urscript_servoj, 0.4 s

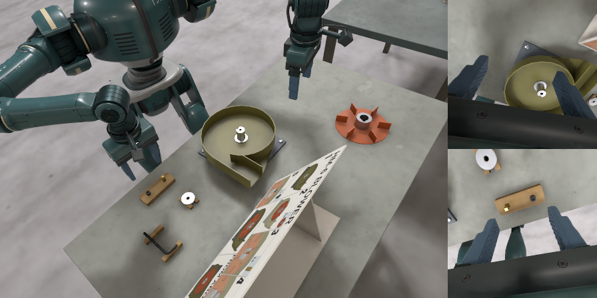R joints 100 50 -97 109 -84 88 -128, 432 -205 147, -1 0 -100, 13 -99 0, 65. L joints 113 38 -106 81 -72 92 -115, 529 227 231, 0 0 -100, 43 -91 0, 86. Torso joints 406. Base. Camera 950 -252 728, -57 31 -76, 58 81 -10
servoj([1.7378, 0.8645, -1.7012, 1.9080, -1.4644, 1.5401, -2.2392]) # right
rq_move(104) # right
servoj([1.9695, 0.6659, -1.8502, 1.4059, -1.2595, 1.5998, -2.0022]) # left
rq_move(56) # left
set_torso([0.406])
set_base([0.000, 0.000, 0.0000])

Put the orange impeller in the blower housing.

servoj([1.6150, 0.8073, -1.7837, 1.9957, -1.6108, 1.3963, -2.2027]) # right
rq_move(198) # right
servoj([1.8455, 0.7255, -1.9584, 1.2261, -1.3082, 1.4528, -1.7654]) # left
rq_move(87) # left
